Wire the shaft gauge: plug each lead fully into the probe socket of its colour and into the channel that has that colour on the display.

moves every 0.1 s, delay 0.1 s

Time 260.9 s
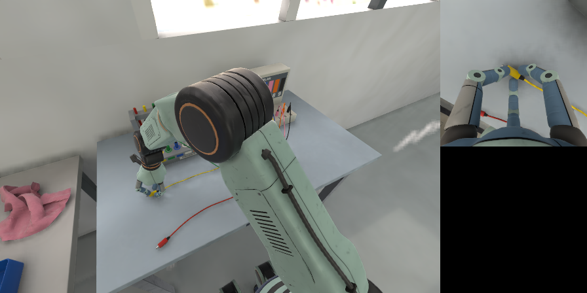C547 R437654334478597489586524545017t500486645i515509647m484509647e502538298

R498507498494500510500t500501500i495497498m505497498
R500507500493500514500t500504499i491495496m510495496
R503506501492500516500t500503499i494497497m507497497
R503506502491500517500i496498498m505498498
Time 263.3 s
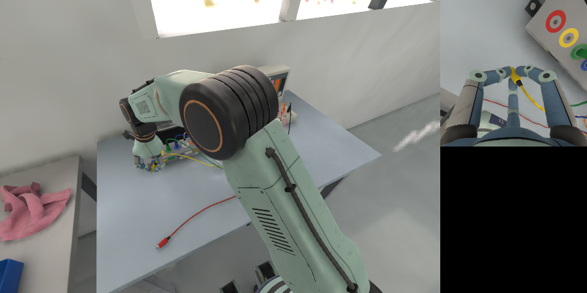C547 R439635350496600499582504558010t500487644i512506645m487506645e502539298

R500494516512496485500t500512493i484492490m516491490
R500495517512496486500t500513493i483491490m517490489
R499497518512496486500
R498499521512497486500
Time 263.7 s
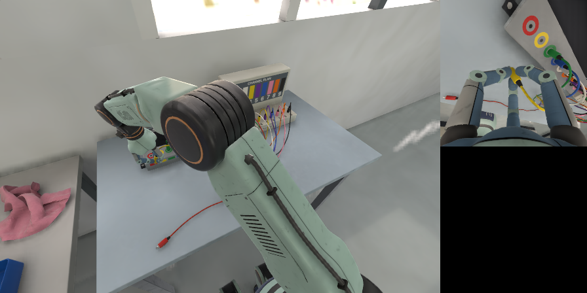C547 R440633358517597517576476561010t500488644i511506645m487506645e495544298

R497501524512496486500t500511494i486492492m515492491
R495506528511497488500t500513493i484491490m517490490
R493509529509497491500m517490489
R493509523506498494500
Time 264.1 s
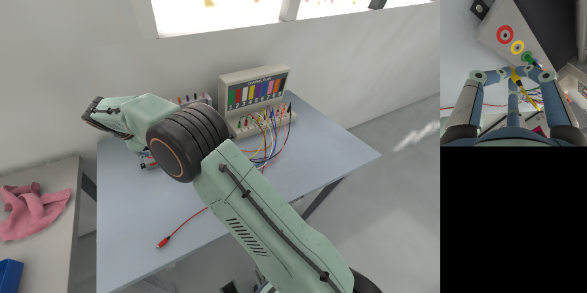C547 R438634371532589532567455559010t500488644i511505645m487506645e486557300

R496506515503499496500t500513492
R498503507502499498500t500511494i487493492m514492492
R499501502t500508495i490495494m511494494
hold
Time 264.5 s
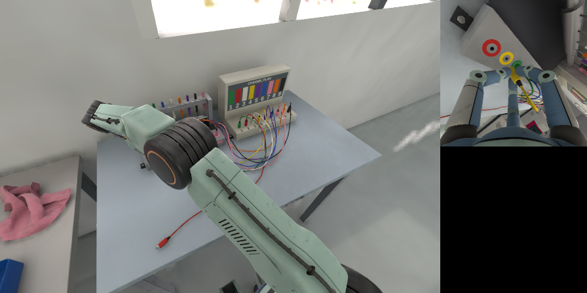C547 R437636375535587536565450558010t500487644i512506645m487506645e483563302

hold
hold
R495506504500502496500
R492511506500503493500
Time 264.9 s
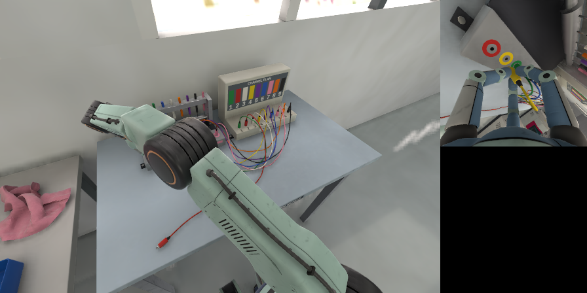C547 R436636376537586535564449557011t500487644i512506645m487506645e481566303

R495513504500502494500t500510495i489494494m512493493
R501508501t500509496i490495495m511494494
R504505499
R503506500499500501500
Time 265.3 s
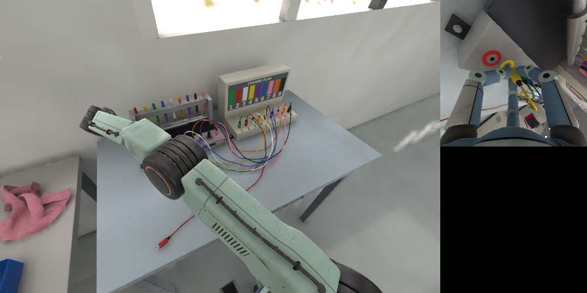C547 R436640376542584535563446556011t500487644i512506645m487506645e478574304

R501508501496500505500
R500511501492500509500t500510495i488492493m513491492
R501514502489500512500t500510495i485490491m515489491
R502513503488500513500t500511494i483489489m518488489
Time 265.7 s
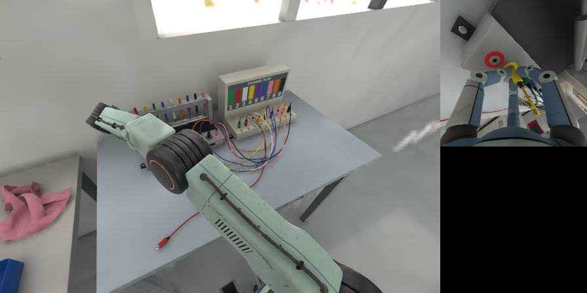C547 R435643377532591526568459560009t500490643i511507645m487507645e482571306

R502511502490500510500
R501511502494500505500t500508496i483490489m519489488
hold
R501511501
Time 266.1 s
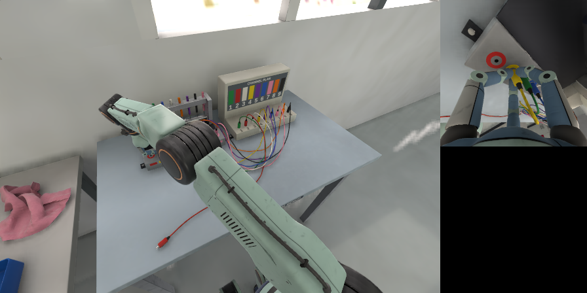C547 R435644377523596518571471564008t500490643i511506644m487507645e485569309

R501509501499500501500
hold
hold
R501505501t500507497i487493493m514492492
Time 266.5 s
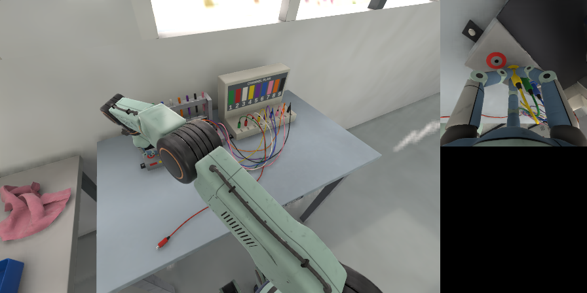C547 R435644377522596518572472564008t500490643i511506644m487507645e485569309

R501501501t500502499i495497498m505497498
R501499501t500499500i501501500m499501500
R500496500t500497500i502502500m498502500
R497489497i503502500m498502500
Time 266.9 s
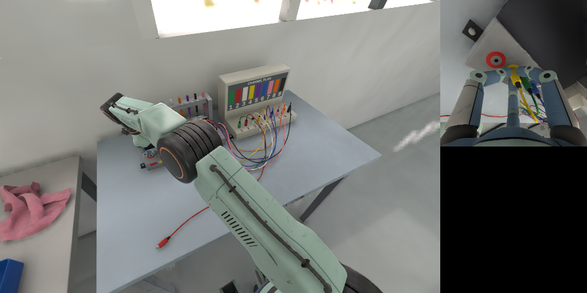C547 R436643376522596517572472564013t500487644i513507645m485507645e486568308

R493481493499500501500
R486477484495500505500t500499500m499501500
R482478474492500508500t500498500
R492485462492499509500t500496502i502501501
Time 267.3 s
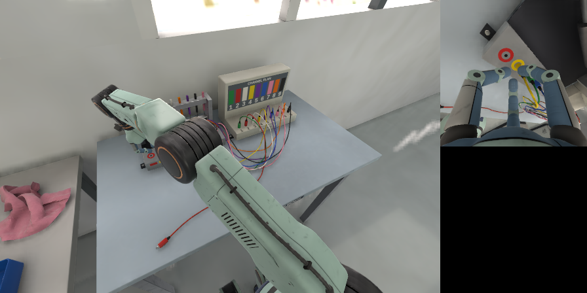C547 R430634370516598511573481565017t500486644i515508645m484509645e486564306

R506493453492499509500t500495502m499501501
R517498449493500509500t500496502i502502501
R522503450494500507500i501501500
R524505451494499506500t500498501i501501501
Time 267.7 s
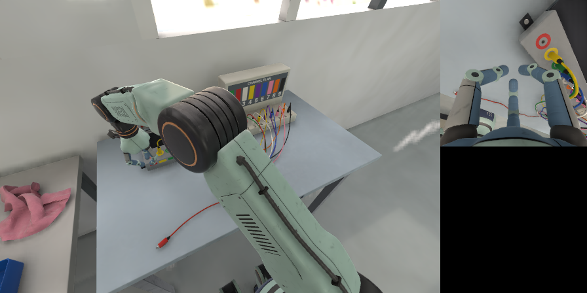C547 R435633348503600502574496567022t500481646i516510646m483509646e497541296

R525506452494499506500
R526506452494499506500t500503499i497498499m505498498
R526506452494499505500t500499500i501500500m500501500
R525506452494499505500t500503499i496498498m504498498
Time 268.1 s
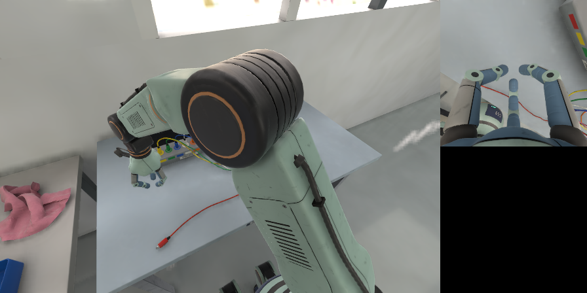C547 R446636327494600494572508568020t500482646i516509646m485509646e509527287

R525507452494499505500t500498501i501501501m498501501
R525508452494499505500t500502499i497498499m503498499
R523509454494499505500t500504498i495497498m505497498
R519513458495499505500
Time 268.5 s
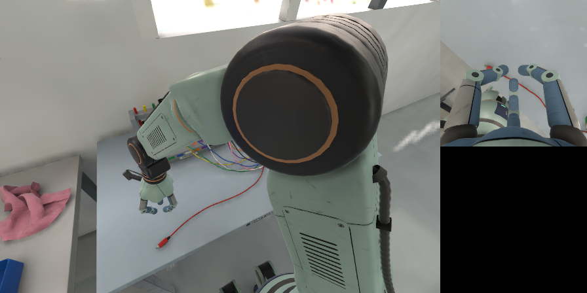C547 R456639306486598487570519568016t500483645i514508645m487508645e519519279

R514515466496500504500t500503499
R509513478496500503500t500495502i504502502m496502502
R505509487t500498501i501500501m499500501
R502505494499500501500t500497502i505503503m495503503
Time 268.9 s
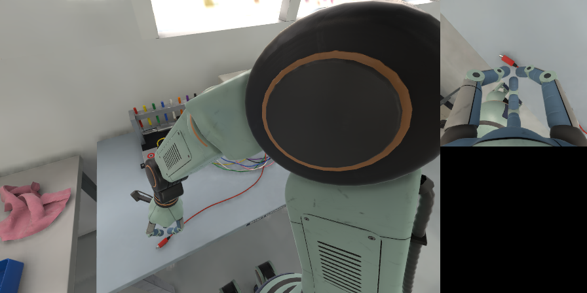C547 R460644295481597482569526567015t500482645i513507645m487507645e521518277

hold
hold
hold
hold
R495508497500500499500
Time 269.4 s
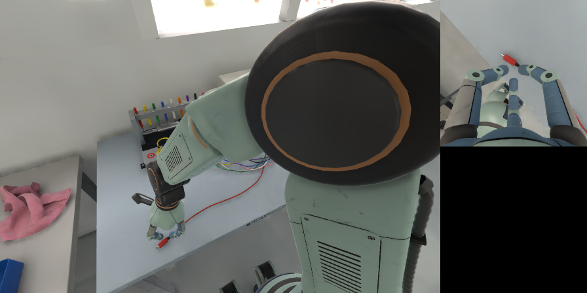C547 R460645294481596482569526567021t500481646i516509647m484509647e521518277

R492516494501500498500
R492519493502500498500
R494517495502500498500
R497514497
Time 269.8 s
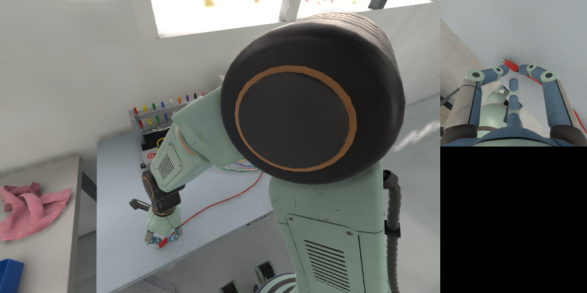C547 R458651292483597484570523568021t500481646i516509647m484509647e514521279

R499511499
R498506498
R497504496
R496505495498500501500t500499501
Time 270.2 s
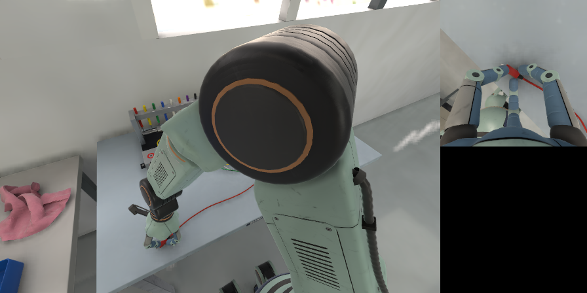C547 R456654291483597484570523568019t500483645i516509647m484509647e512522280

R497505496495500504500i499499500m501500500
R499506498491500508500t500499501i495497498m505497498
R501506500489500511500t500502499i492495496m508495496
R502505502488500513500
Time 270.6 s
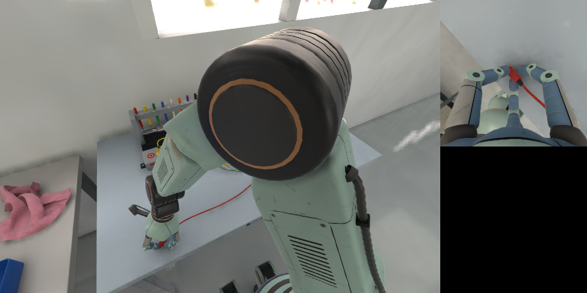C547 R455655290475593475567535565016t500484645i513508646m486508646e512524284

R502505503487500514500i496498498m505497498
R502504503486500514500t500504499m505498498
R501504502487500513500t500506498i495499498
R500503501492500509500t500507498i494498498m506499498
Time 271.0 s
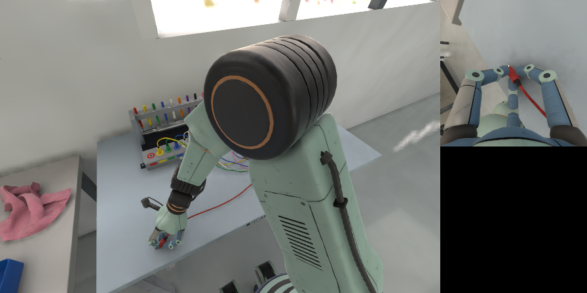C547 R456656290458580458558560555013t500483645i512505645m488506645e512529293

Rt500507497i493498497m507498497
hold
hold
R499492502502500499500t500510495i491496495m510497495
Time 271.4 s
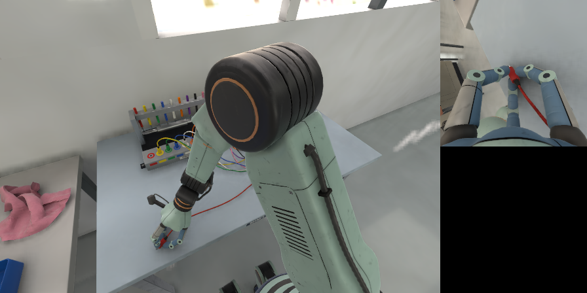C547 R456656290453576454555565553012t500484645i511505644m488505644e512530294

R498481504503500497500i490496495m511496495
R495472510506500494500t500510495i489494494m512494494
R493469518508499492500t500511495i488493493m513493493
R489471528510499489500t500511494i487493492m514492492
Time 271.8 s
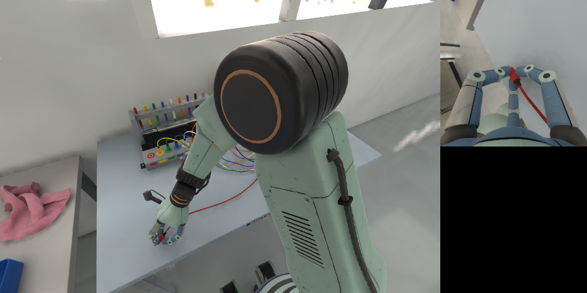C547 R454647294459582459558558557011t500485645i511506645m488507645e517523287

R487479534511499488500t500512493i486492491m515491491
R485485539512499488500t500513493i485492490m516491490
R486489541512499487500i484491490m517490490
R485491542513499487500
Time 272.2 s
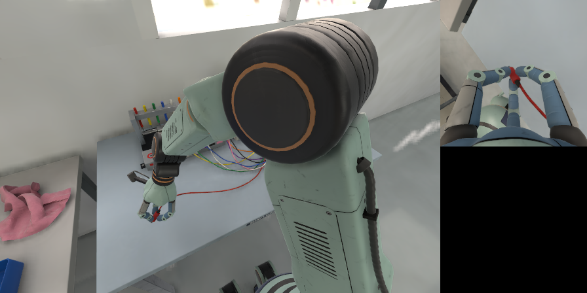C547 R449639310475593473566537566011t500486644i511506644m488506645e515524286

R485492541513499488500
R485493541513499488500
R485493541513499487500
R485493542513499487500
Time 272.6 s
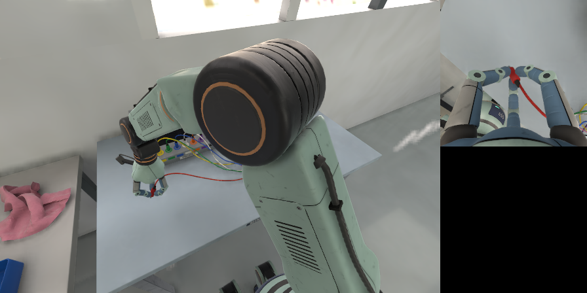C547 R444635328493599491569511572010t500486644i511505644m488506645e506530289

R484494542513499488500
R484495542513499488500
R484496543513499487500
R483499544513499487500
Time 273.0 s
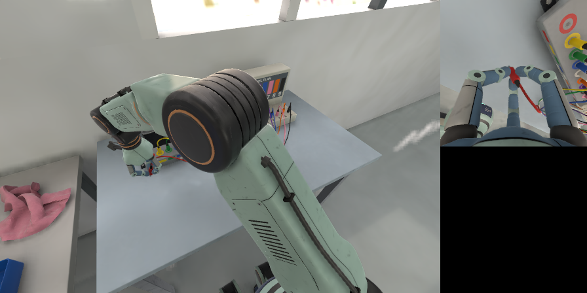C547 R437632348512599510568484572010t500486644i511505644m488506645e494542295

R483503544513499488500
R484508540511499490500
R486512532508499493500
R490511523505499495500t500514492i484492491m516491490
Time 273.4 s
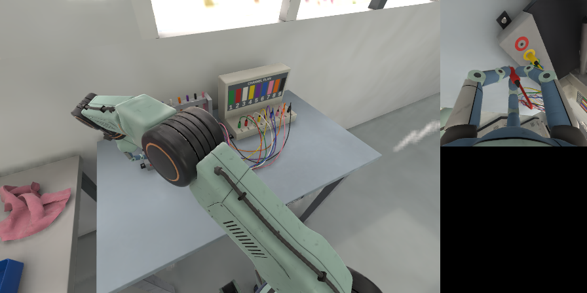C547 R431633366527593526563462568010t500486644i511505644m488506645e482563301

R494507514503499497500
R498503506502499499500
hold
R500501500
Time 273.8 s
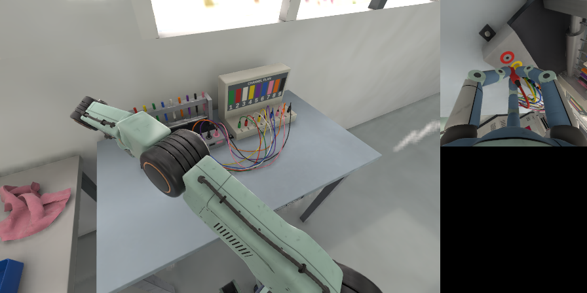C547 R429636371530590530561457567010t500486644i511506644m488506645e480569302

hold
hold
hold
R495505501502500498500
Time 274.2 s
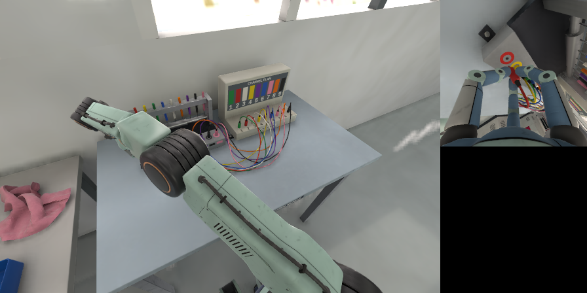C547 R429636371530590530561457567010t500486644i511506645m488506645e480569302

R491510503503501497500
R494511502502500498500
R500508501501500499500
R503505500
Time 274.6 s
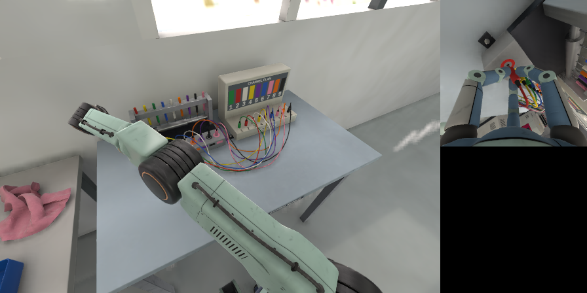C547 R427639372533589533560454566010t500486644i511506645m488506645e477576302

R502506500499500501500
R501507501496500504500
R501510502492500507500
R501512502488500510500
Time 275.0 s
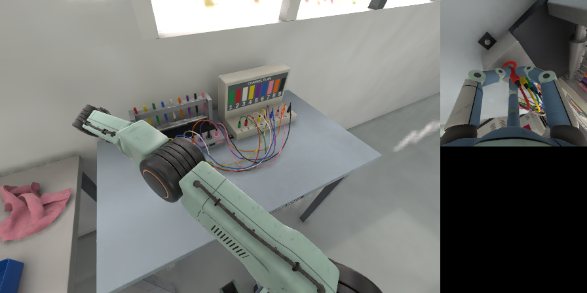C547 R427642373530591529561458567010t500487644i511506644m488507645e479575304

R500513501487499511500
R500512501491499508500
R500509501495500504500
hold
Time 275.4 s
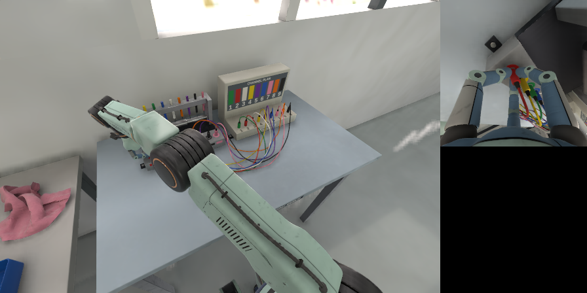C547 R427644373518597517565476572009t500488643i510507644m489507644e482573307

R499509500498500501500i487490492
hold
hold
R499504500t500509495i490493494m512491493
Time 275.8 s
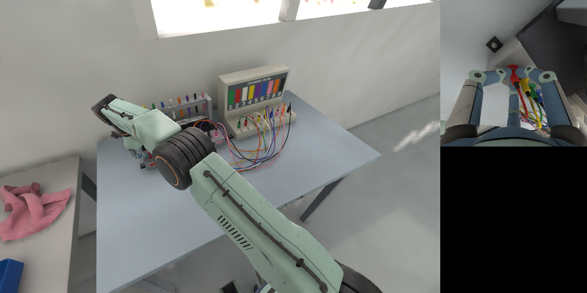C547 R427644373516598515566478572009t500488643i510507644m489507644e482573308

R499500500t500503498i496497498m504497498
R499499500t500499500i500501500m499501500
R499496499t500497500i502502500m498502500
R497489497
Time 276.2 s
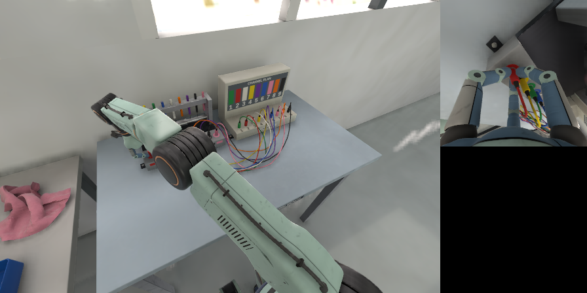C547 R427643373517598514566478572013t500486644i511508644m487508645e483573307

R493481493499500501500t500500499i500500499m501500500
R487476484495500504500t500500499i501500500m500500499
R485473476492500507500t500494501i507503501m495502500
R499468474492500508500t500491503i509504502m493504501
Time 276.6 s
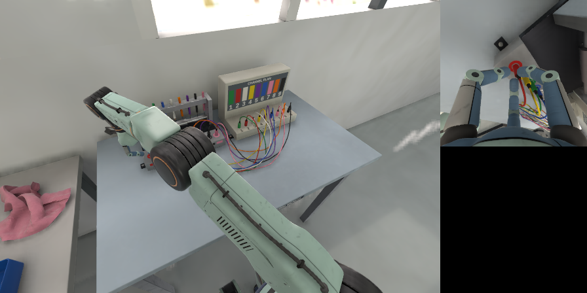C547 R423635368512599510566484573016t500485643i513509644m486509645e483569305

R517464475494500507500t500490503i509505502m492504502
R530463478496500505500t500488502i510505501m490505501
R536466482497500503500t500492501i507503501m494503501
R533471486498500502500t500490500i509505500m491505500
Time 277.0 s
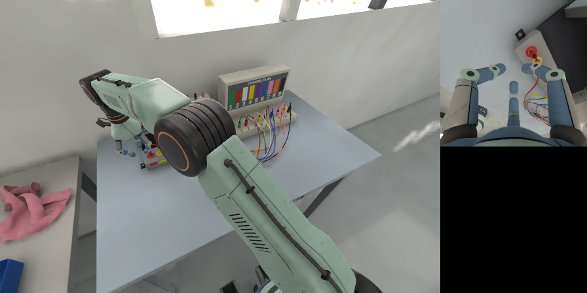C547 R430620357503600503567496574040t500472646i524514646m476514646e496544299

R528476489498500502500t500495500i505503500m495503500
R520483492t500494500i506504500m494503500
R513490495
R506495498499500500500
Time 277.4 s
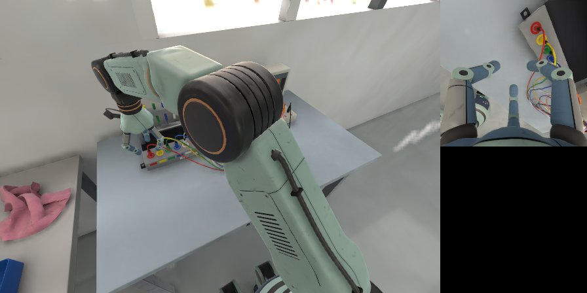C547 R441611353500600501567499574056t500464646i531518646m469518646e505534294

hold
hold
hold
hold
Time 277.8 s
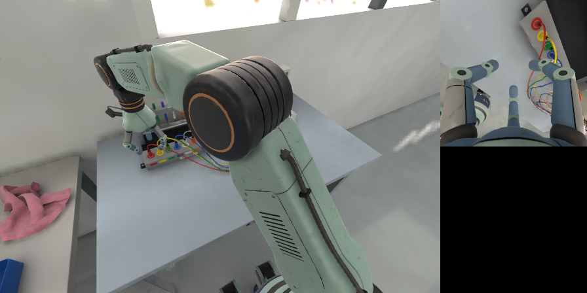C547 R442610352500600500567500574059t500462646i533519646m467519646e506533294

hold
hold
hold
hold
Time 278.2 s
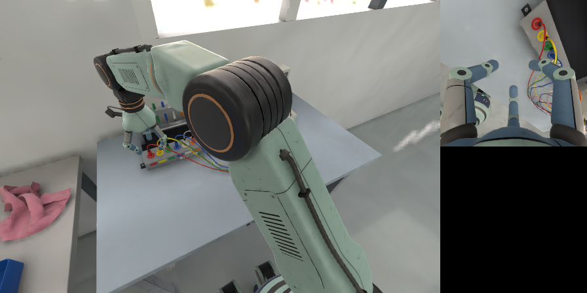C547 R442610352500600500567500574059t500462646i533519646m467519646e506533294

hold
hold
hold
hold
